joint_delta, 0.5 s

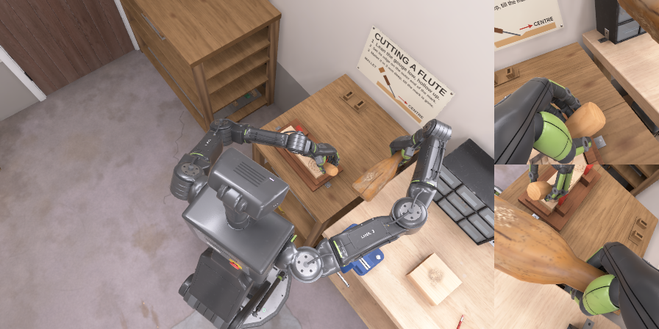R joints 102 34 -102 48 115 -90 -59, 577 -308 1088, -18 -36 -91, 23 89 -40, 0, tips 13 46 121, 21 46 124, 4 46 123, -12 47 122, -27 47 108. L joints 59 18 -69 102 42 -63 64, 470 -103 980, -13 -41 -91, -93 36 -3, 32, tips 15 -21 124, 22 -68 126, 4 -68 125, -12 -64 121, -27 -64 109. Torso joints 479. Base. Camera -173 -203 2278, 33 26 -91, 59 -81 -2

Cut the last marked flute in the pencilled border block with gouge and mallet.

R499496502488505487495500t512534479i496468476m501491494r500501500l500500500 L500499500501498498502485t506461486i498521493m500510497r500505498l500500500 B500500500
